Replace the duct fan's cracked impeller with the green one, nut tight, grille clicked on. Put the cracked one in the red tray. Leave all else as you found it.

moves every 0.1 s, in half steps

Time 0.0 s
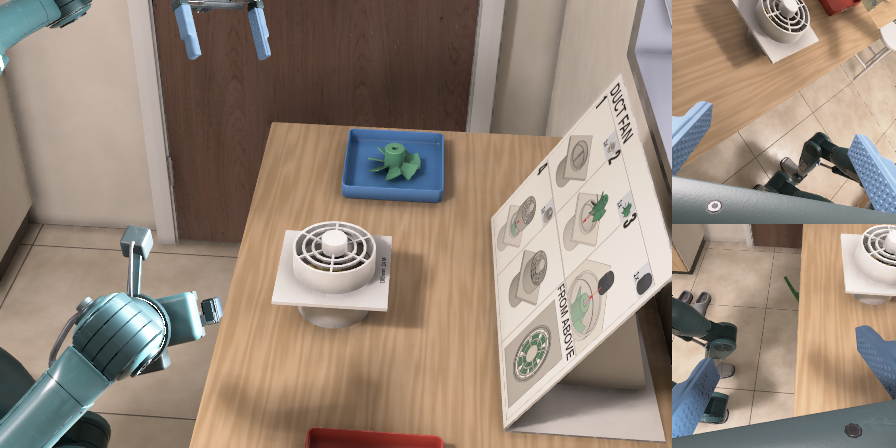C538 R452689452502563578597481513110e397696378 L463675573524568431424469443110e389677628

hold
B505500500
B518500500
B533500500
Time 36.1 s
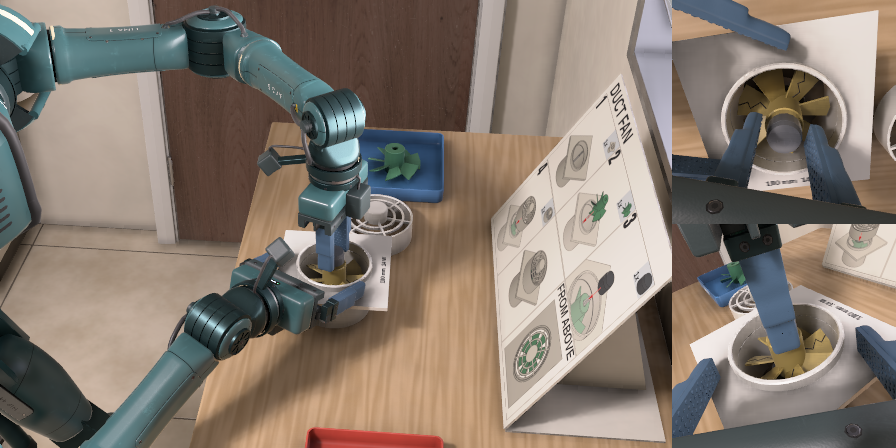C538 R497716505555528579582500443110e418728411 L499717510500600500545500589036e458669572

L503502500
hold
L503502500499500502464
hold
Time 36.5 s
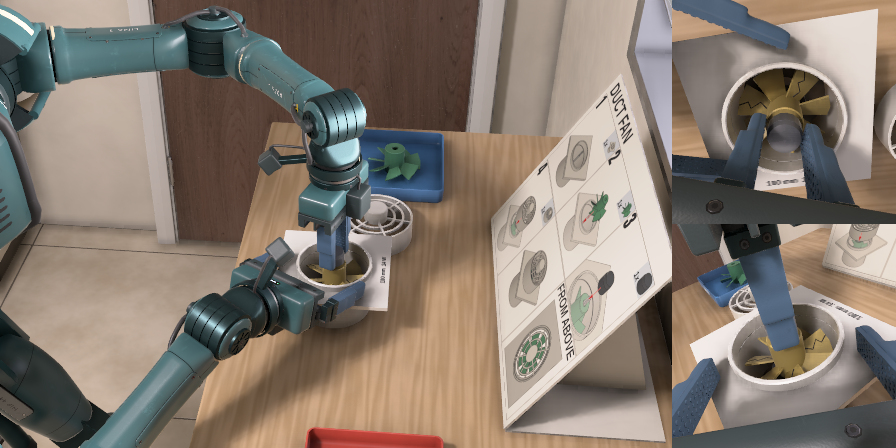C538 R497716505555528579582500443110e418728411 L499717510500600500545500590026e458669572

hold
hold
L503502500500486500500
L503502500500454500500
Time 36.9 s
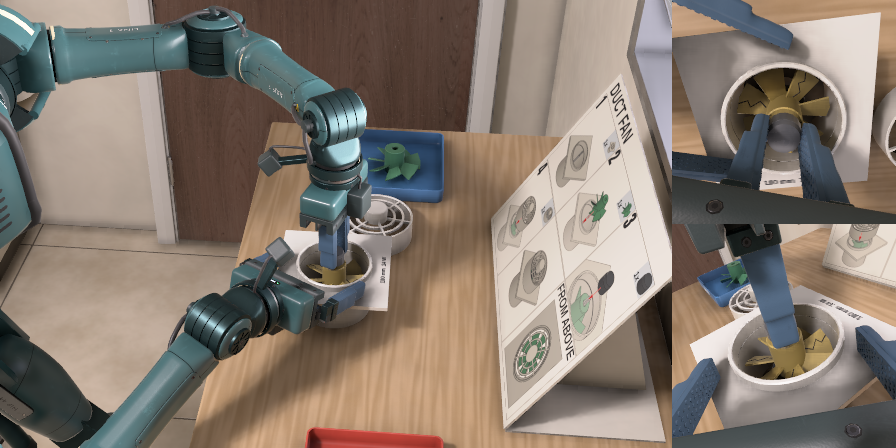C538 R497716505555528579582500443110e418728411 L499717510500600500538500593025e458669572

L503502500500424500500
L503502500500402500500
L503502500498390499500
L503502500498386499500
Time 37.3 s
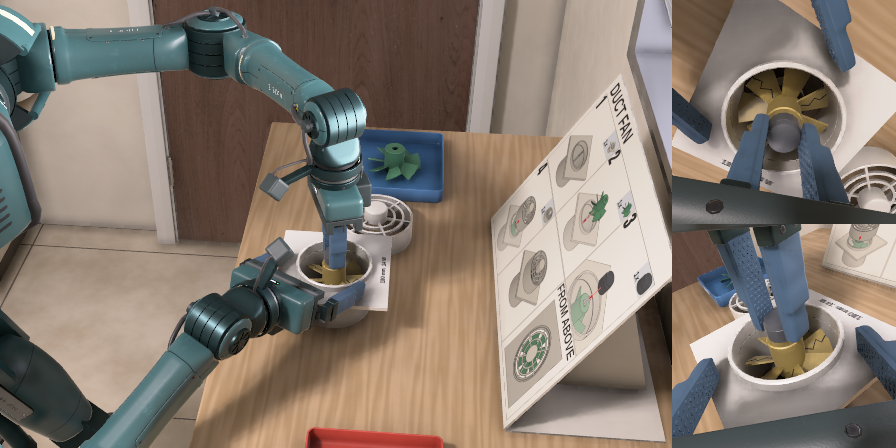C538 R497716505555528579582500443110e418728411 L499717510500600500467500594025e458669572

L503502500498386499500
L503502500498386499500
L503502500498386499500
L503502500498386499500
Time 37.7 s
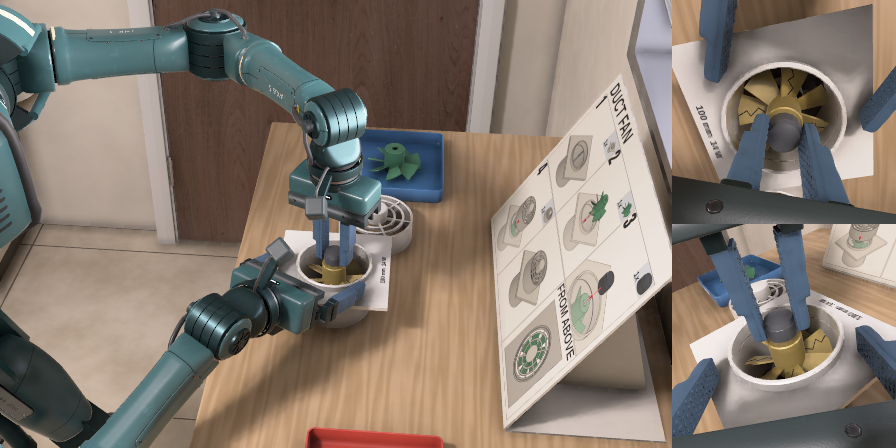C538 R497716505555528579582500443110e418728411 L500717510500600500408500539025e458669572

L502502501498386499500
L502502501498384499500
L502502501498384499500
L502502501498386499500
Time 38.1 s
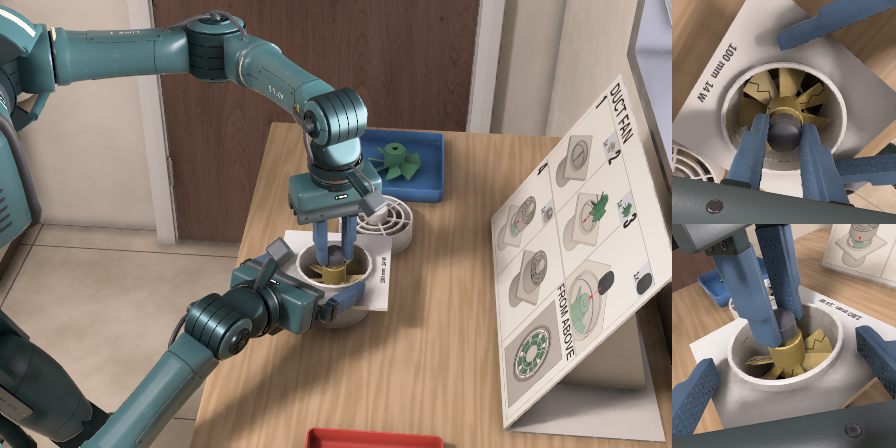C538 R497716505555528579582500443110e418728411 L500717510500600500410500457025e458670572

L502502501500386500500
L502502501500386500500
L500502500500386500500
L500502500500386500500
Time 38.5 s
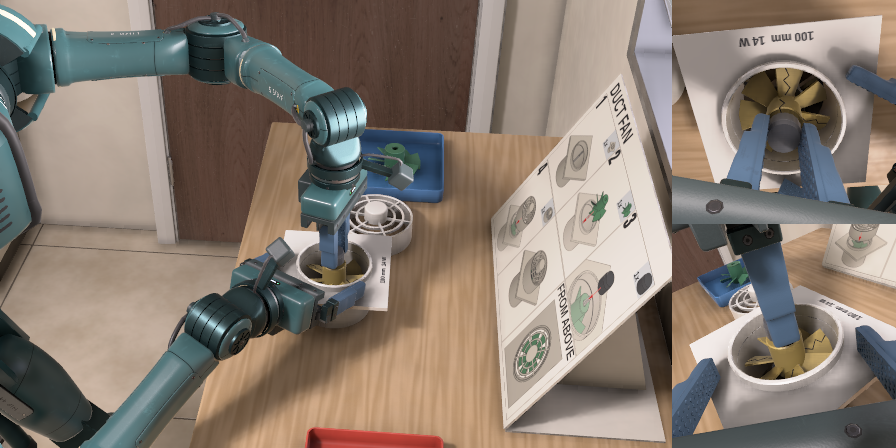C538 R497716505555528579582500443110e418728411 L500717510500600500470500405025e458671572

L500502500500386500500e501514496
L500502500500384500500
L500502500500384500500
L500502500500386500500
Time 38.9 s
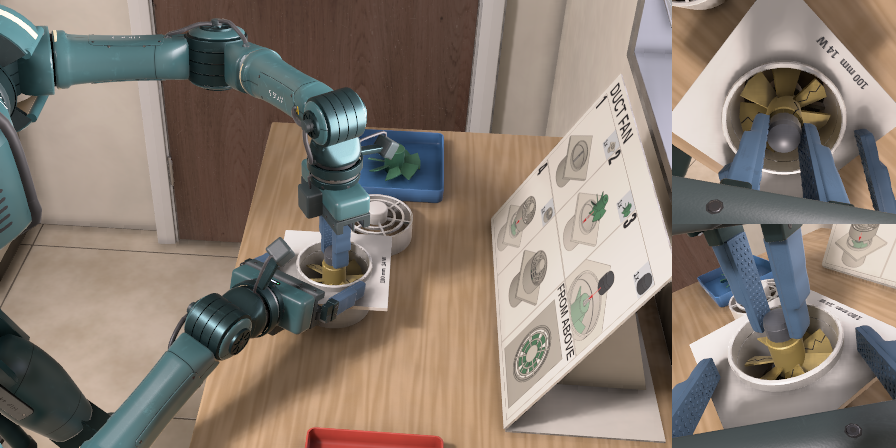C538 R497716505555528579582500443110e418728411 L500717510500600500551500414025e458673571

L500502500498386499500
L500500500498386499500
L501500498498390499500
L501500498498400499500
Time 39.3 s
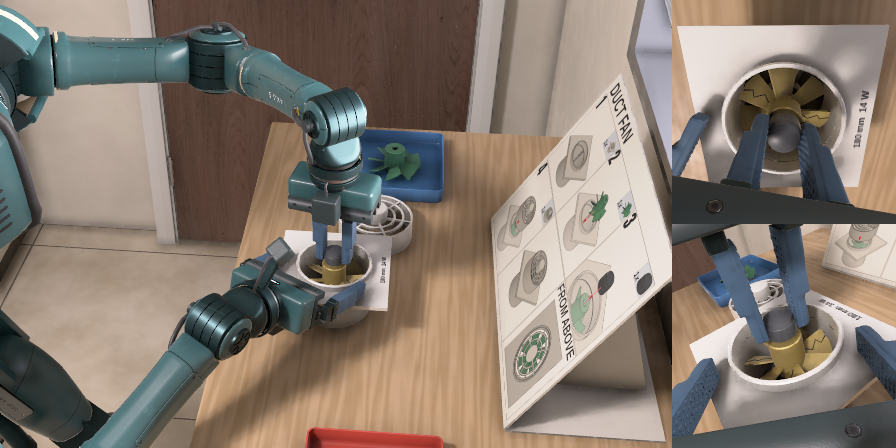C538 R497716505555528579582500443110e418728411 L500717510500600501597500478025e458674571

L501498498498424499500
L501498498498460499500
L501498498498486499500
hold
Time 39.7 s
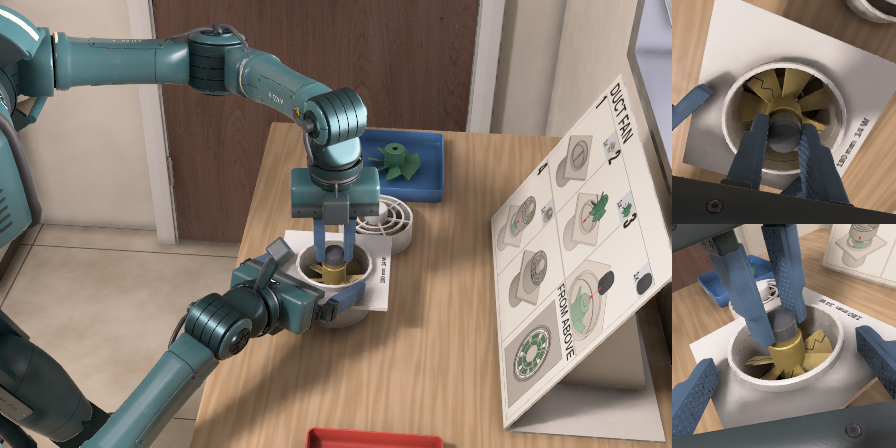C538 R497716505555528579582500443110e418728411 L500717510500600501600500504025e458675571

hold
L502502501500500500500
hold
hold
hold
L503502500500500500500
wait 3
L502502501500500500511
hold
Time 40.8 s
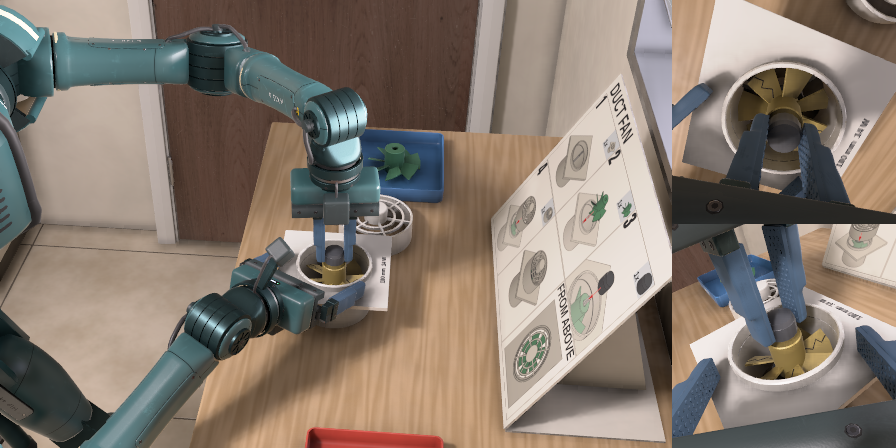C538 R497716505555528579582500443110e418728411 L499717511500600501600500505030e458675571

hold
hold
L503502500500504500500
L503502500500534500500
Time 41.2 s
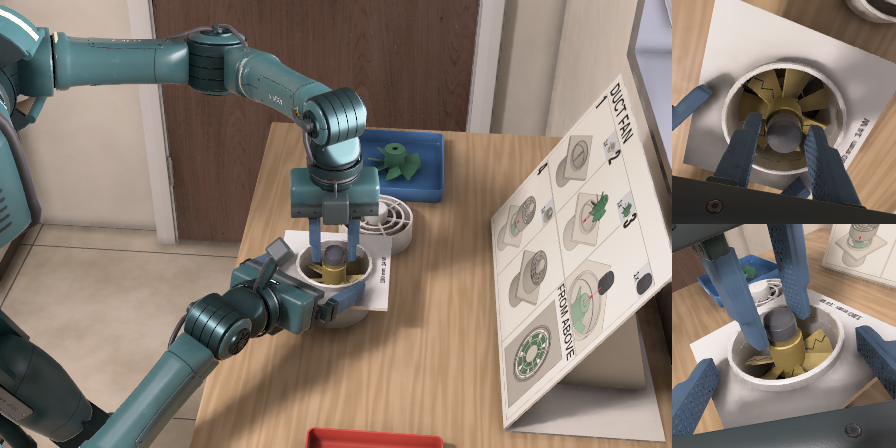C538 R497716505555528579582500443110e418728411 L499717511500600501600500501036e458675571

L501500498500566500500
L503502500500592500500
L503504500500606500500
L503504500500614500500
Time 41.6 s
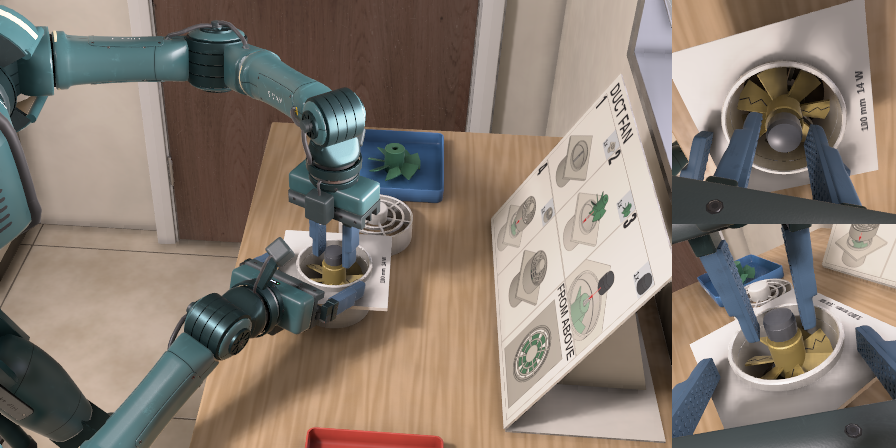C538 R497716505555528579582500443110e418728411 L499717510500600500578500438036e458674571

L503502500502614501500
L503500500502614501500
L503500500500616500500
L502502501500616500500
